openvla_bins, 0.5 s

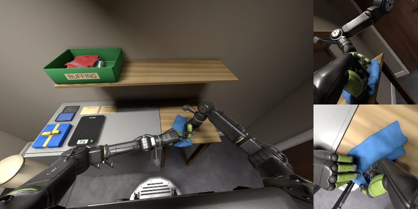R 176 207 628, -25 96 -9, -16 5 99, 10, tips 15 29 124, 15 65 125, 7 43 74, -10 40 66, -21 39 60. L 144 218 637, 65 33 69, -70 61 37, 0, tips 21 -44 80, 17 -48 125, 6 -43 74, -10 -40 66, -22 -38 60. Base. Camera 1441, 0 -67 -74

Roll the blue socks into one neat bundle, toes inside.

131 116 132 143 128 130 37 128 126 128 128 129 128 128 128 128 128 128 128 128 128 128 128 128 128 128 128 128 0 128 128 128 128 128 128 128 128 128 128 128 128 128 128 128 128 128 128
